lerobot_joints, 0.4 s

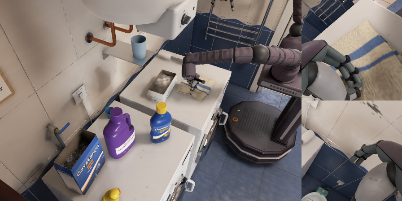R joints -31 20 19 92 -52 65 63, 562 51 1223, 0 0 -100, 100 0 0, 114, tips 15 -25 137, 23 109 141, 6 109 141, -9 32 70, -22 32 63. L joints 54 46 38 65 -11 82 -111, 536 513 868, 0 0 -100, -2 100 0, 0, tips 17 -35 137, 22 -44 138, 6 -34 135, -9 -34 62, -22 -33 56. Torso joints 506. Camera 244 1578 1899, 34 -59 -73, -87 -50 0
{"right_j1.pos": -31.3, "right_j2.pos": 20.3, "right_j3.pos": 18.5, "right_j4.pos": 92.3, "right_j5.pos": -52.0, "right_j6.pos": 64.7, "right_j7.pos": 63.3, "right_grip.pos": 100, "right_thumb_x.pos": 15.1, "right_thumb_y.pos": -24.7, "right_thumb_z.pos": 137.3, "right_index_x.pos": 23.2, "right_index_y.pos": 109.1, "right_index_z.pos": 140.7, "right_middle_x.pos": 6.2, "right_middle_y.pos": 109.4, "right_middle_z.pos": 140.6, "right_ring_x.pos": -9.1, "right_ring_y.pos": 32.3, "right_ring_z.pos": 69.9, "right_little_x.pos": -22.3, "right_little_y.pos": 32.0, "right_little_z.pos": 63.0, "left_j1.pos": 53.5, "left_j2.pos": 46.5, "left_j3.pos": 38.1, "left_j4.pos": 64.7, "left_j5.pos": -11.2, "left_j6.pos": 82.5, "left_j7.pos": -110.6, "left_grip.pos": 0, "left_thumb_x.pos": 17.4, "left_thumb_y.pos": -34.7, "left_thumb_z.pos": 136.5, "left_index_x.pos": 22.4, "left_index_y.pos": -43.6, "left_index_z.pos": 138.0, "left_middle_x.pos": 5.9, "left_middle_y.pos": -33.7, "left_middle_z.pos": 135.2, "left_ring_x.pos": -9.2, "left_ring_y.pos": -33.7, "left_ring_z.pos": 62.3, "left_little_x.pos": -22.1, "left_little_y.pos": -32.9, "left_little_z.pos": 56.0, "t1.pos": 506.3}

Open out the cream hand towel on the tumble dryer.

{"right_j1.pos": -31.3, "right_j2.pos": 20.3, "right_j3.pos": 18.5, "right_j4.pos": 92.3, "right_j5.pos": -52.0, "right_j6.pos": 64.7, "right_j7.pos": 63.3, "right_grip.pos": 100, "right_thumb_x.pos": 15.1, "right_thumb_y.pos": -24.4, "right_thumb_z.pos": 137.4, "right_index_x.pos": 23.1, "right_index_y.pos": 109.2, "right_index_z.pos": 140.6, "right_middle_x.pos": 5.9, "right_middle_y.pos": 109.5, "right_middle_z.pos": 140.6, "right_ring_x.pos": -9.1, "right_ring_y.pos": 32.3, "right_ring_z.pos": 69.8, "right_little_x.pos": -22.3, "right_little_y.pos": 32.0, "right_little_z.pos": 62.9, "left_j1.pos": 53.5, "left_j2.pos": 46.0, "left_j3.pos": 38.4, "left_j4.pos": 64.1, "left_j5.pos": -11.2, "left_j6.pos": 83.4, "left_j7.pos": -111.0, "left_grip.pos": 35, "left_thumb_x.pos": 15.3, "left_thumb_y.pos": -10.1, "left_thumb_z.pos": 139.8, "left_index_x.pos": 24.8, "left_index_y.pos": -71.3, "left_index_z.pos": 141.4, "left_middle_x.pos": 8.6, "left_middle_y.pos": -75.7, "left_middle_z.pos": 142.9, "left_ring_x.pos": -8.9, "left_ring_y.pos": -32.1, "left_ring_z.pos": 68.9, "left_little_x.pos": -22.1, "left_little_y.pos": -32.0, "left_little_z.pos": 61.6, "t1.pos": 506.3}
